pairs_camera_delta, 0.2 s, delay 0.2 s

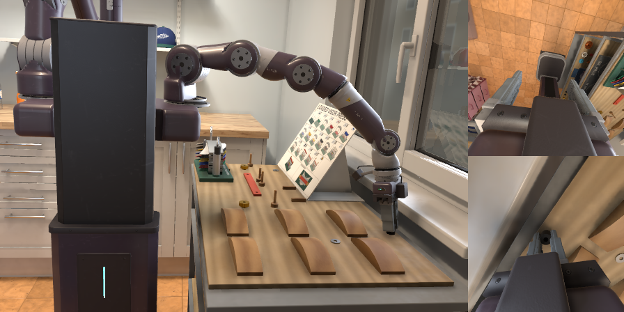R 414 183 1133, 10 99 11, -61 15 -78, 20. L -496 -222 1477, -6 97 24, 99 3 15, 94. Base. Camera 455, 6 -97 -24

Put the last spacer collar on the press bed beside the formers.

R: position x=-7 y=-42 z=-1 rotation rx=+0.0 ry=+0.0 rz=-0.1 grip=-20 | L: position x=+0 y=+0 z=+0 | base forward=+0 left=+0 turn_left=+0.0
